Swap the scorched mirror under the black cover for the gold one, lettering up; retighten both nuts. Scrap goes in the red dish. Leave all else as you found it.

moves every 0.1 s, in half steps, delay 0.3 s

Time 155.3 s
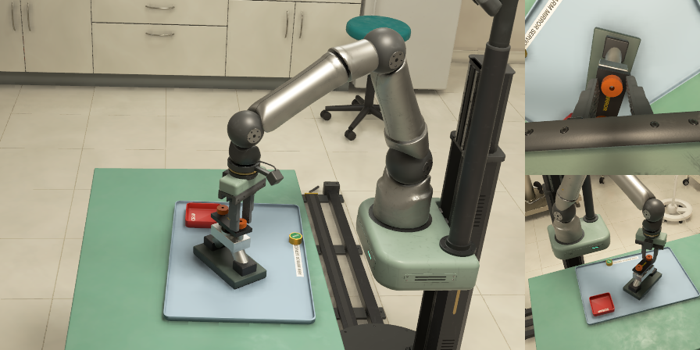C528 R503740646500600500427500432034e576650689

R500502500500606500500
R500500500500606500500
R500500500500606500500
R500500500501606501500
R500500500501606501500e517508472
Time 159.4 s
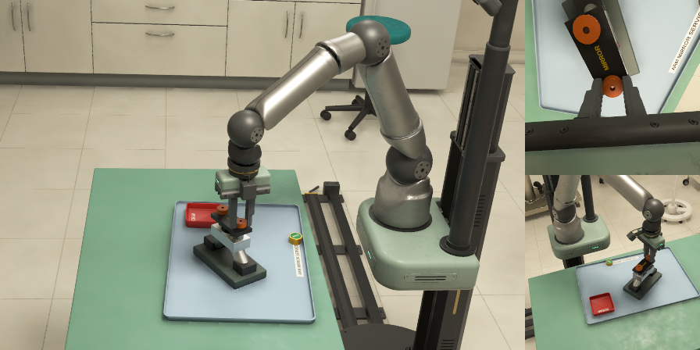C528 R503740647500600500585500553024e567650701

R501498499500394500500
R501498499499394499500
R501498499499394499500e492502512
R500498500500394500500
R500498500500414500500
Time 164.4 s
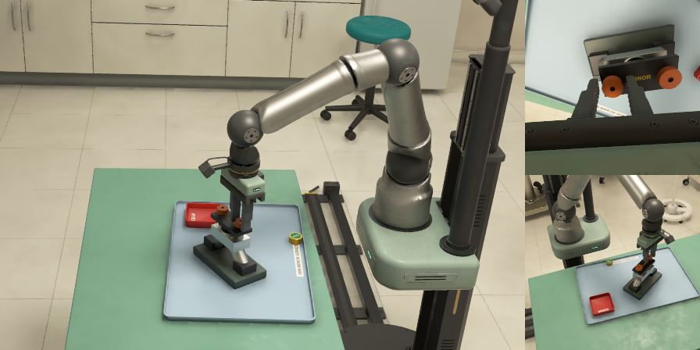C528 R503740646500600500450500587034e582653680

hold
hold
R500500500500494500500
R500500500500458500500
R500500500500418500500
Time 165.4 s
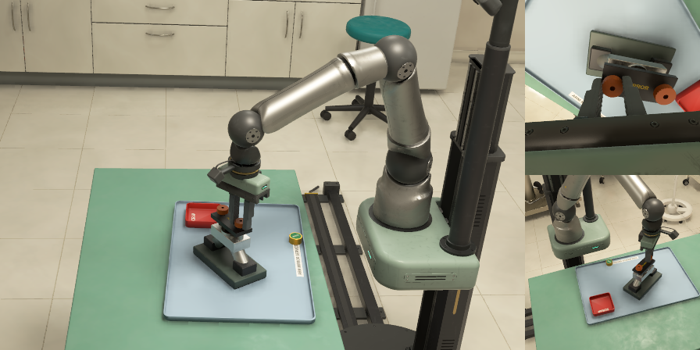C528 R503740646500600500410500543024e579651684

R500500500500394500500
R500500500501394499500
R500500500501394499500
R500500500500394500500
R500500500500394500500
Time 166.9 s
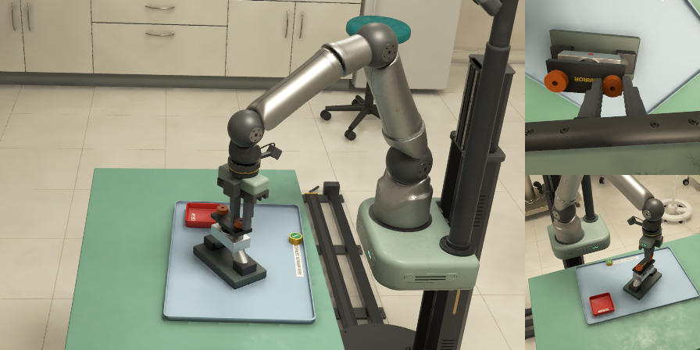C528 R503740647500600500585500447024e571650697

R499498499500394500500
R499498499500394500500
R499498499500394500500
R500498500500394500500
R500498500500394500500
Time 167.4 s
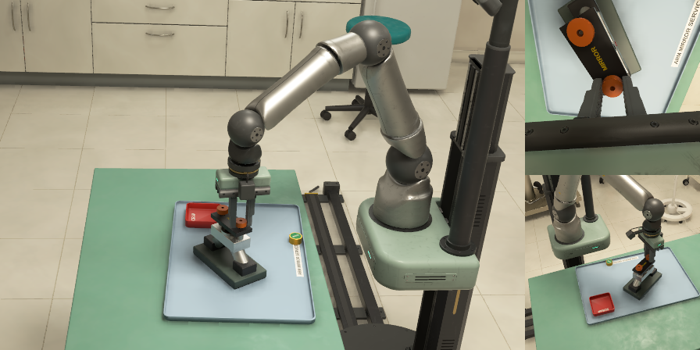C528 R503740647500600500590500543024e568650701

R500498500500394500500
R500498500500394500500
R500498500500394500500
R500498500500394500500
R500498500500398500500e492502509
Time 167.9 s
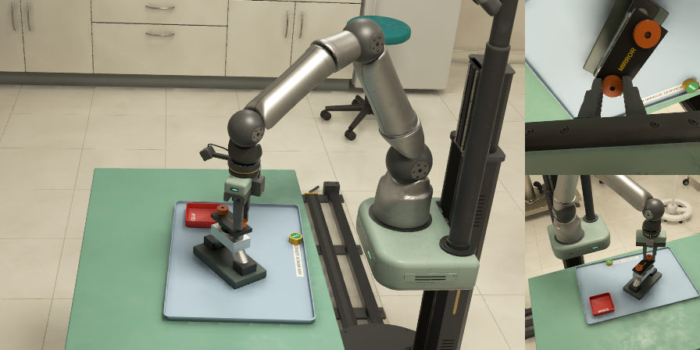C528 R503740646500600500511500599024e564650705

R500498500500434500500
R500498500500476500500
hold
hold
R500498500500500500510
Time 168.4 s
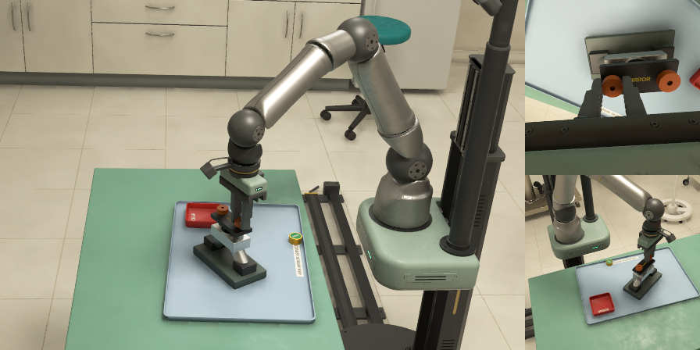C528 R503740646500600500437500577024e562651707

hold
hold
hold
R500500500500506500500
R500500500500540500500
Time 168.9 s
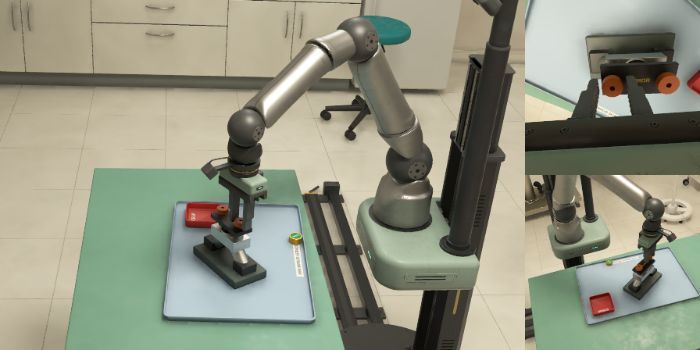C528 R503740646500600500436500577034e562651707

R500500500500582500500
R500500500500602500500
R500500500500606500500
R500500500500606500500
R500500500500606500500
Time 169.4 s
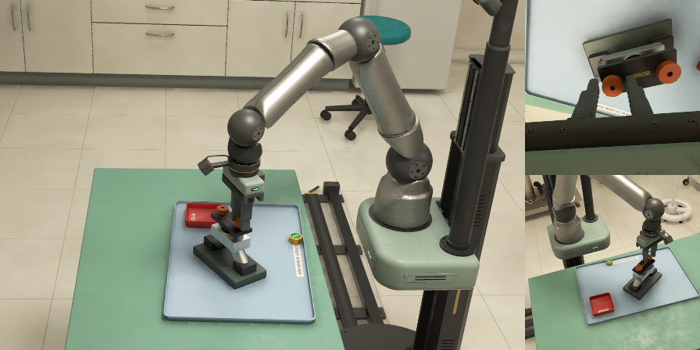C528 R503740646500600500473500596034e564650705

R500500500500606500500
R500500500500606500500
R500500500500604500500
R500500500500606500500
R500500500500606500500
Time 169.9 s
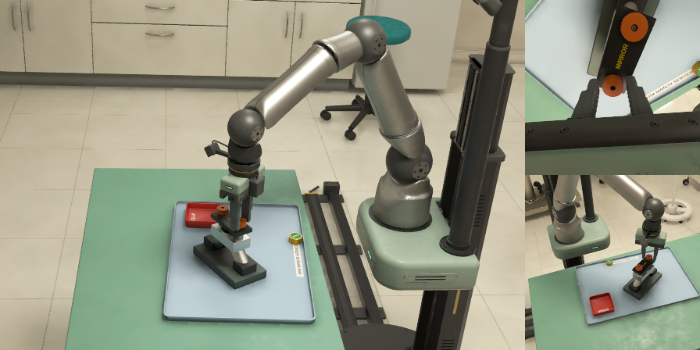C528 R503740646500600500567500574034e567650701

R500502500500606500500
R500502500500606500500
R500500500500606500500
R500500500500606500500
R500500500500606500500
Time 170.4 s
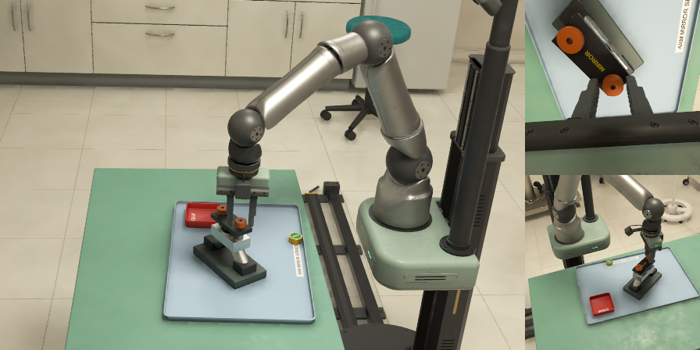C528 R503740646500600500599500483034e570649698

R500500500499606499500
R500500500500606500500e513502480
R500500500500606500500
R501500499500606500500
R499500501500604500500
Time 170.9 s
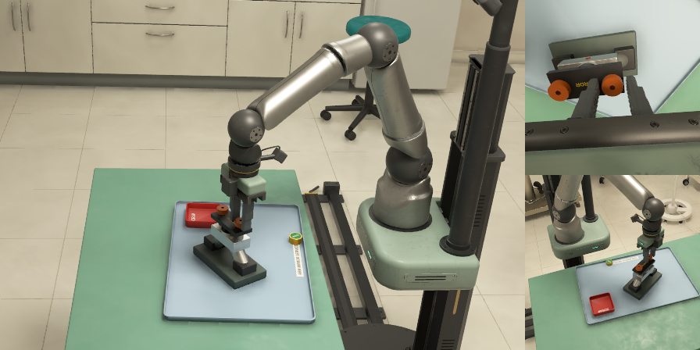C528 R502740647500600500538500407034e573650694

R501500499500604500500
R500500500500606500500
R500500500500606500500
R500500500500606500500
R500500500500606500500
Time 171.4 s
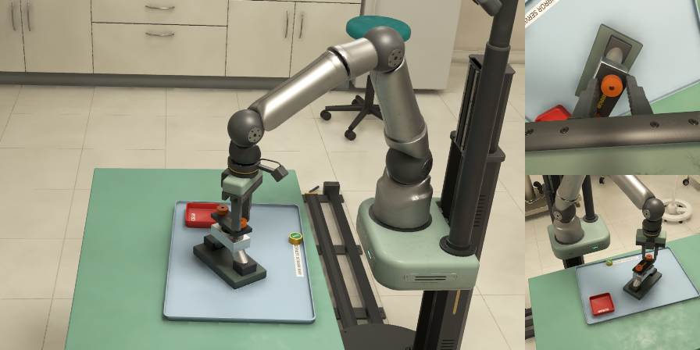C528 R503740646500600500442500418034e576650690

R500502500500606500500
R500502500500606500500
R501500501500606500500
R500500500500606500500e516506477
R500500500500606500500
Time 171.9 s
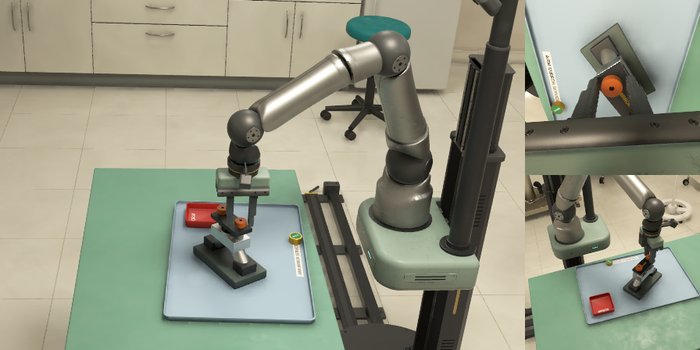C528 R503740646500600500400500506034e578651685

R500500500500600500500
R500500500500566500500
R501500499500524500500
R500500500
R500500500500500500465
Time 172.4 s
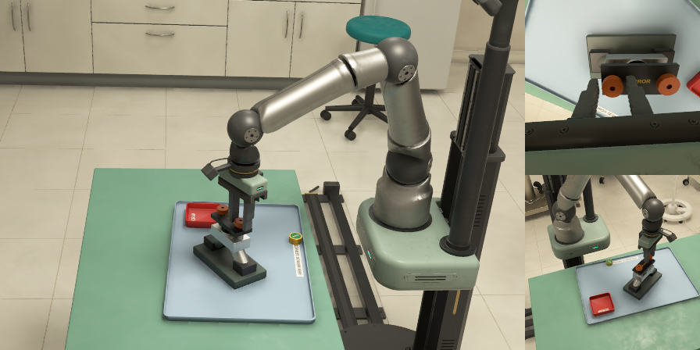C528 R503740646500600500447500585034e581653680

hold
hold
hold
R500500500500494500500
R500500500500458500500
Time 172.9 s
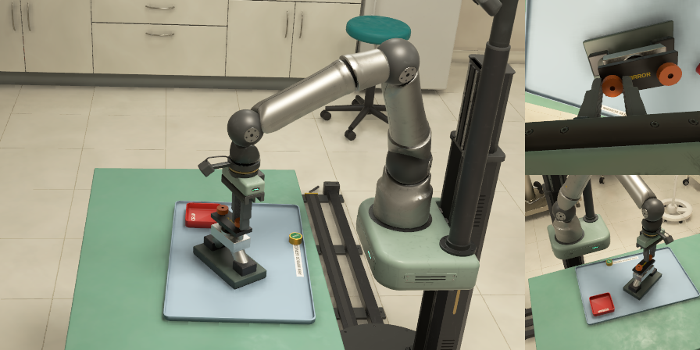C528 R503740646500600500451500587024e582653680

R500500500500418500500
R500500500500400500500
R500500500500396500500
R500500500500394500500
R500500500500394500500
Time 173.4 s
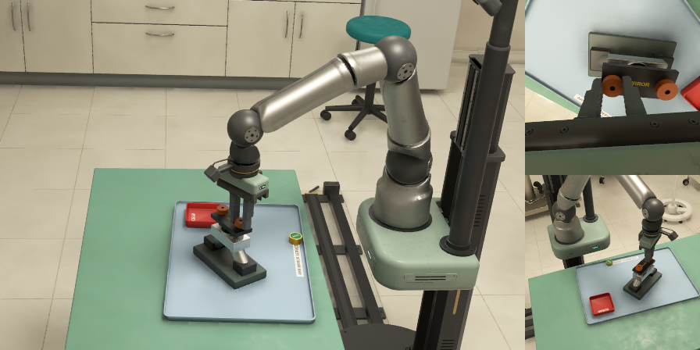C528 R503740646500600500415500552024e580652683

R500500500499394501500
R500500500499394501500
R500500500500394500500
R500500500500394500500
R500500500500394500500
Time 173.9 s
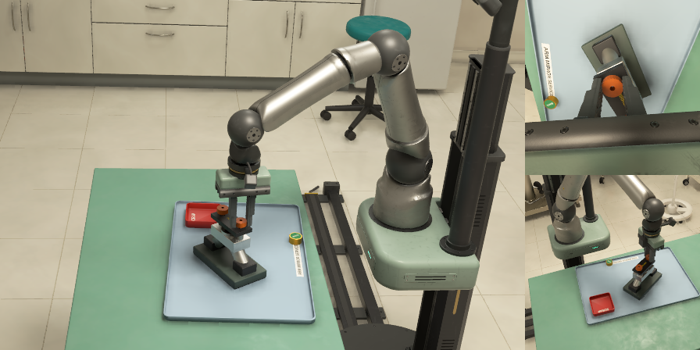C528 R503740646500600500410500455024e577650688

R500500500500394500500
R500500500500394500500
R500500500500394500500
R500498500500392500500e495498509
R499498499500394500500
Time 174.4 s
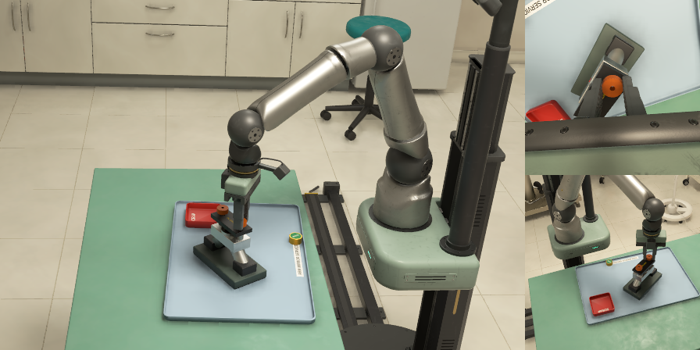C528 R503740646500600500490500401024e574650693

R499498499499394499500
R499498499499394499500
R500498500500394500500
R500498500499394501500
R500498500499394499500
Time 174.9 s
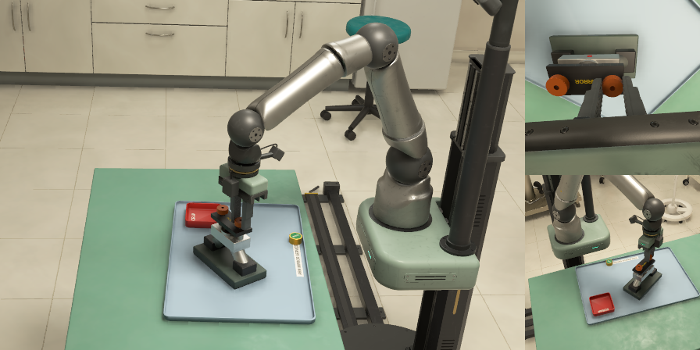C528 R503740646500600500579500439024e571650696

R500498500500394500500
R500498500500394500500
R500498500500394500500
R500498500500394500500
R500498500500394500500
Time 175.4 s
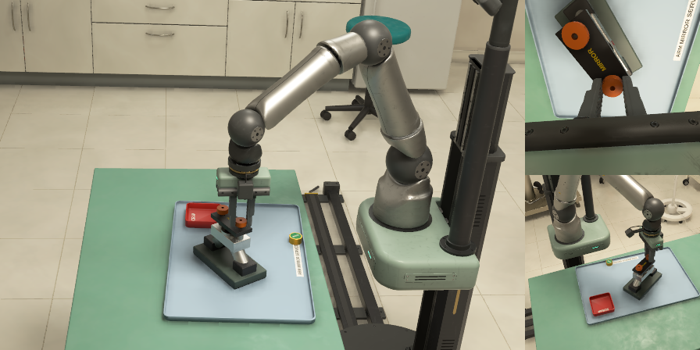C528 R503740646500600500594500534024e568650700

R500498500500394500500
R500498500500394500500
R500498500500394500500e493502510
R500498500500394500500
R500498500500394500500
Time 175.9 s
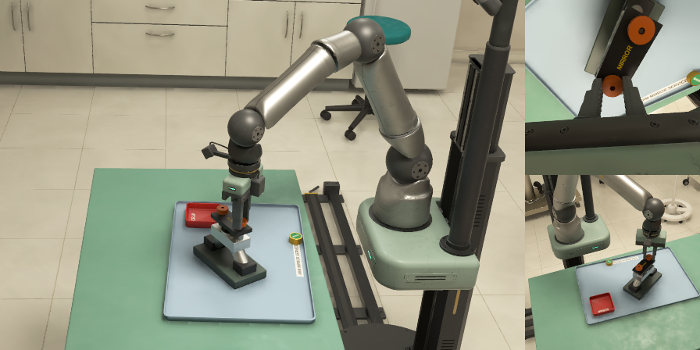C528 R503740646500600500521500598024e565650704

R500500500500400500500
R500500500500434500500
hold
R500500500500496500500
hold
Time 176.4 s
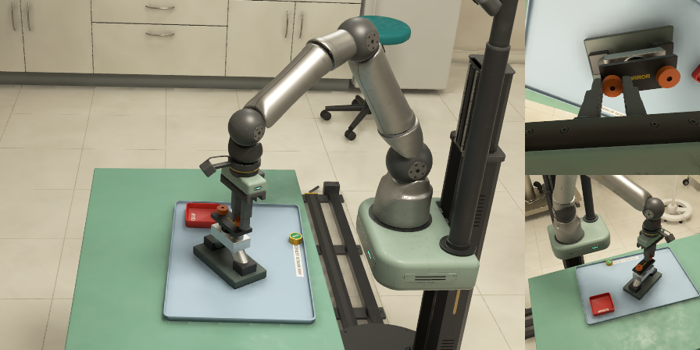C528 R503739646500600500438500578024e563651708

R500498500
R500484500500502500500
R501468499500506500500
R507452493500524500500
R512442484501546499500
R517456475500570500500
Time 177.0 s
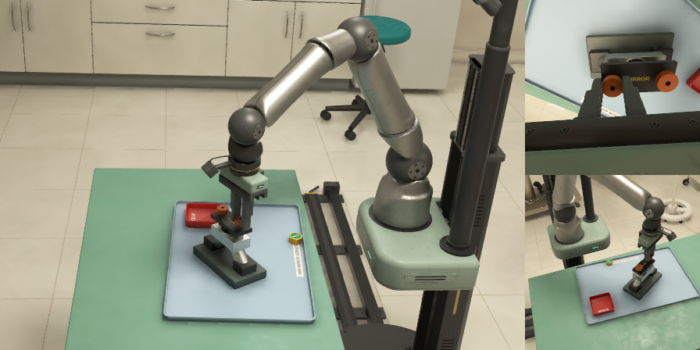C528 R503737646499600500437500578024e564650708

R521484471500590500500
R524502468499598499500
R526510466500600500500
R526526466500602500500
R524546465500602500500
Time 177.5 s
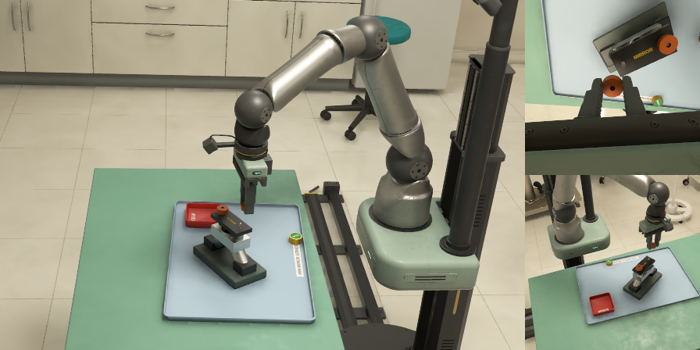C528 R507728641500600500493500600024e568649704

R523564467500602500500
R524578468500602500500
R524584468500602500500
R526586466500602500500
R524584468500600500500e503522446
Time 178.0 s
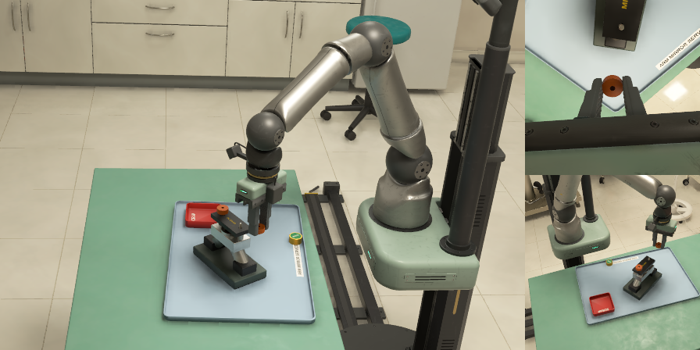C528 R514739631500600500578500563024e569651695

R523582469500596500500
R519574474500578500500
R513564482499556501500
R507544493499530501500
R503528497500510500500
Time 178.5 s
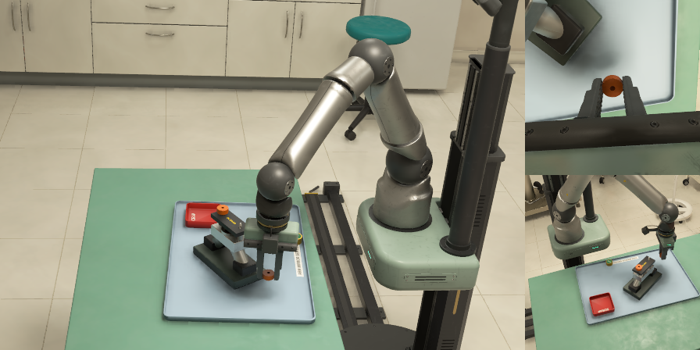C528 R520763622500600500597500475024e568657681

hold
R500504500500500500500
R500502500
hold
R500502500500500500513
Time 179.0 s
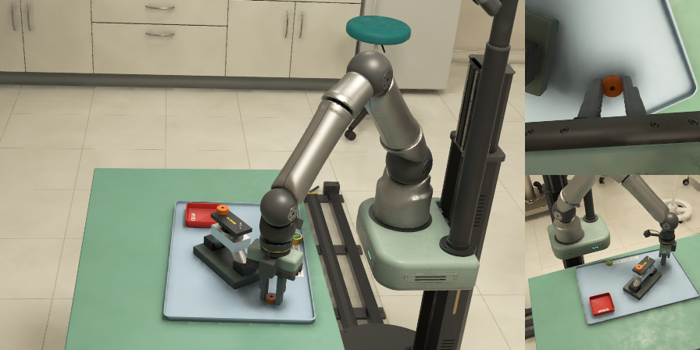C528 R521771621500600500590500457024e568660678

hold
hold
hold
R500496500
R500482500
R500462500500502500500
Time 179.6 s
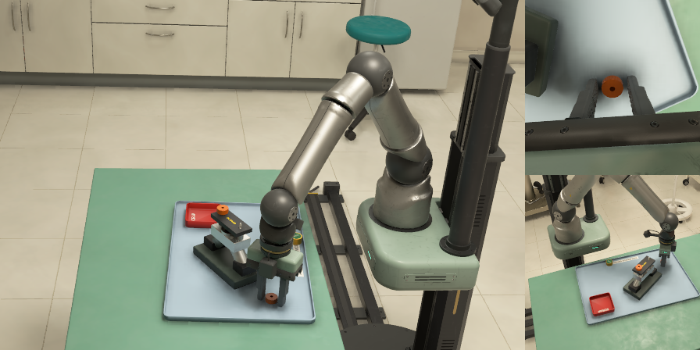C528 R521771621500600500590500457037e568660678

R496434504500514500500
R492412512500530500500
R485402522500558500500
R477400531500584500500
R473402535501600499500
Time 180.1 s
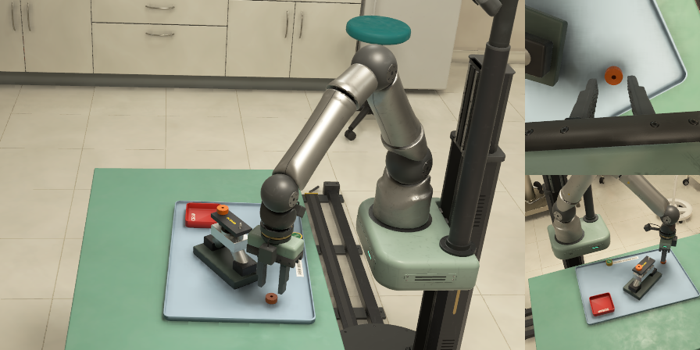C528 R521758622500600500585500447037e572655682

R472408537500606500503
R472432537500606500500
R472460539500606500500
R472484537500608500500
R472494537500608500500
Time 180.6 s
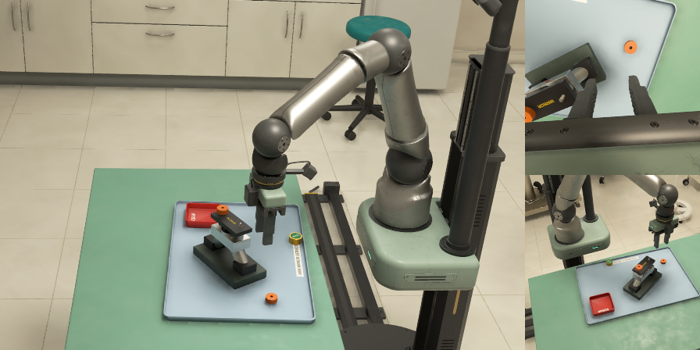C528 R514733631500600500509500400040e579649689

R472500537500608500500
R473502538500606500500
R473502538500606500500e502502491
R470500538500608500503e502504489
R472500537500608500500
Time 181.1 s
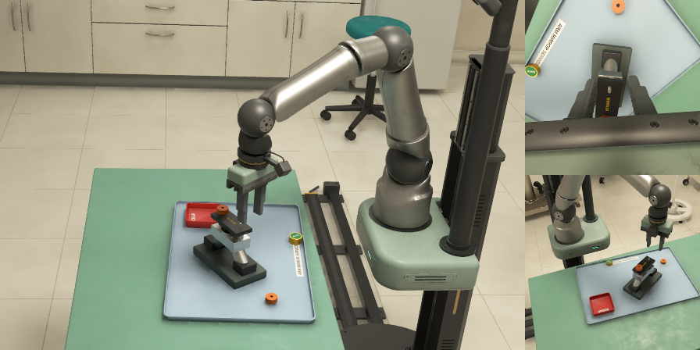C528 R506731642500600500420500440040e579649690

R472500539500608500500
R473500538500606500500
R472500537500606500500
R472500537500604500500
R474502534500598500500
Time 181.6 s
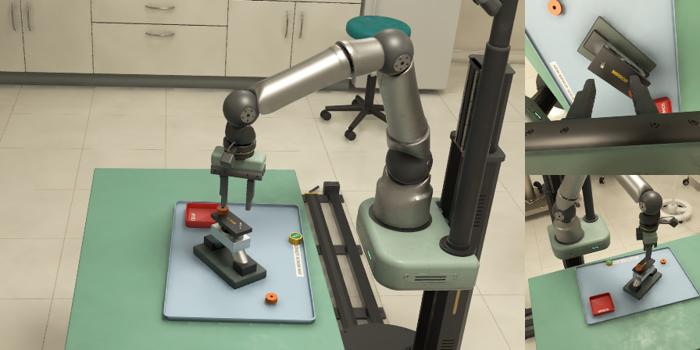C528 R498731652500600500407500537043e579650687

R481500526500574500500
R488500516501548501500
R493500507501524501500
R497500503
hold
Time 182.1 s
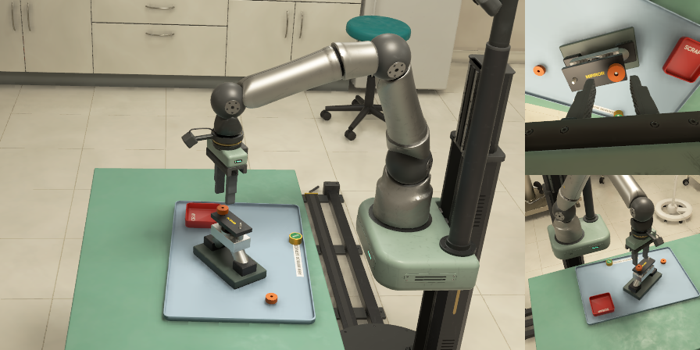C528 R493731660500600500460500592043e578652684

hold
R500508500
R500520500
R500534500
R500542500
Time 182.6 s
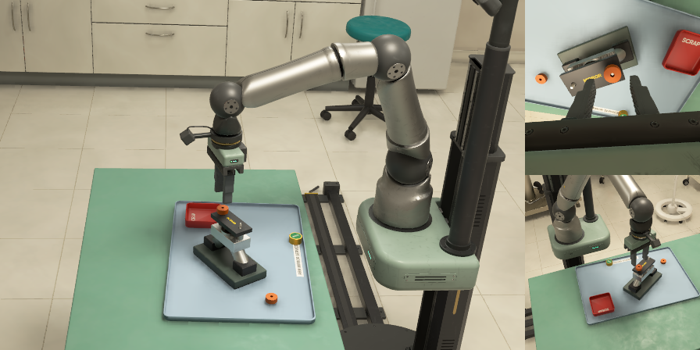C528 R492732661500600500463500593043e577652684

R500536500
R500526500
hold
hold
R500500500500500500460
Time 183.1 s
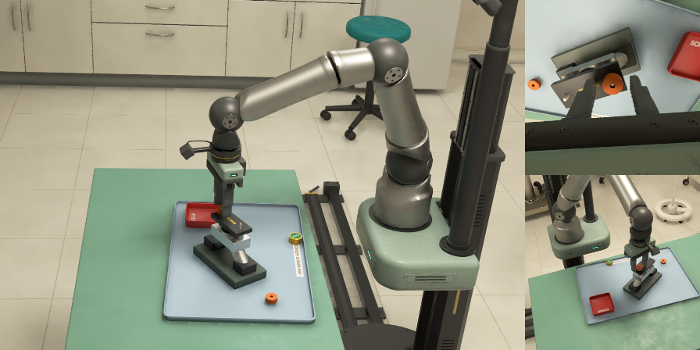C528 R492741660500600500463500593043e576654682

R500500500500500500460
R500500500500500500461
hold
R500500500500494500500
R500500500500456500500
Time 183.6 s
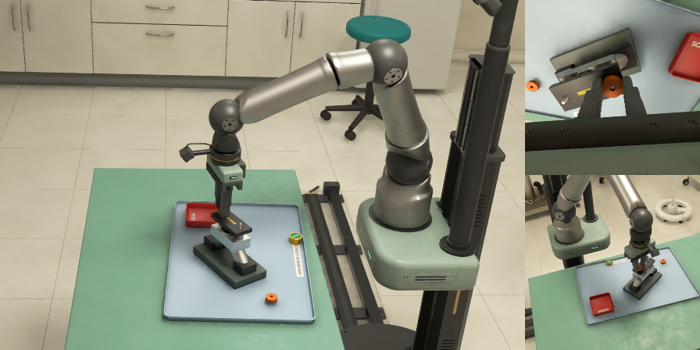C528 R492741660500600500463500593024e576654682

R500500500500414500500
R500500500500396500500
R500500500500394500500
R500498500500394500500
R500498500500394500500
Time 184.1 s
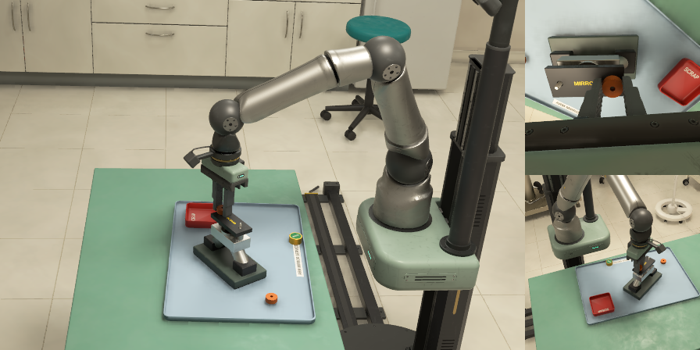C528 R492741660500600500421500561024e574653685

R499498501500394500500
R499498501500394500500e493498513
R499498501500394500500
R499498501500394500500
R499498501500394500500
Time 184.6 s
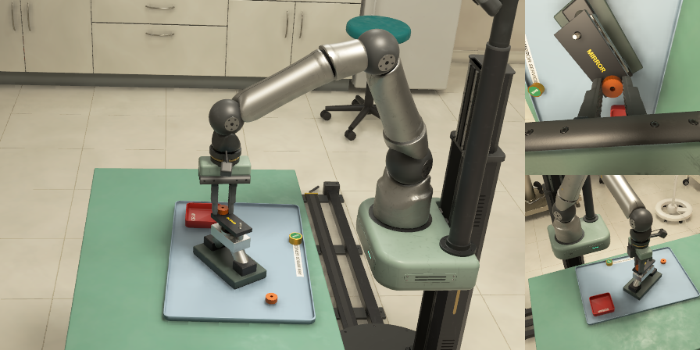C528 R492741660500600500406500466024e572651691

R497498500500394500500
R497498500500394500500
R497498500500394500500
R497498500500394500500
R497498500500394500500
